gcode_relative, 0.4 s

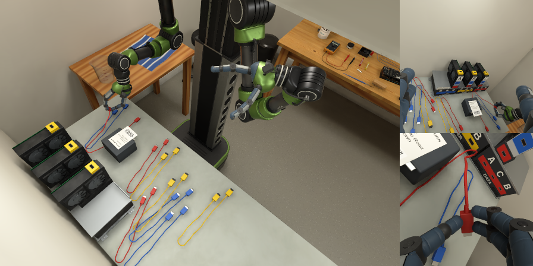R 473 -190 993, 71 -9 -70, 57 -52 64, 10, tips 0 -13 144, 12 15 146, -12 14 146. L 368 352 1433, 81 -50 -29, -40 -85 34, 126, tips 0 75 145, 12 -74 147, -12 -74 147. Base. Camera 805 582 1934, -46 -32 -83, -65 76 7

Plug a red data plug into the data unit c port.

T1 G91 G1 X43.5 Y-43.4 Z-9.3 A-21.2 B2.0 C26.1 S0.0
